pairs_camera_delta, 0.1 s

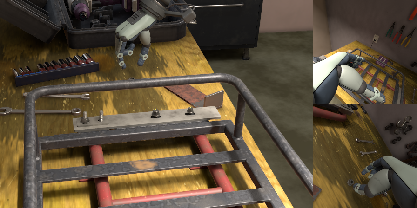R -54 -91 1152, -5 87 49, -89 18 -42, 17, tips 12 19 104, 13 60 105, 5 37 63, -8 34 55. L 238 -186 568, -73 21 66, 45 -58 68, 81, tips 13 10 103, 18 -89 104, 3 -89 105, -11 -90 102. Camera 1470, 2 -86 -50

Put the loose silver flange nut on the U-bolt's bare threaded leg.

R: position x=-1 y=+16 z=+10 rotation rx=+1.2 ry=+2.4 rz=+0.0 grip=+1 thumb thumb_x=+1 thumb_y=+0 thumb_z=+0 index index_x=+0 index_y=+0 index_z=+0 middle middle_x=+0 middle_y=+0 middle_z=+0 ring ring_x=+0 ring_y=+0 ring_z=+0 | L: position x=+0 y=+0 z=+0 rotation rx=-0.1 ry=+0.0 rz=+0.1
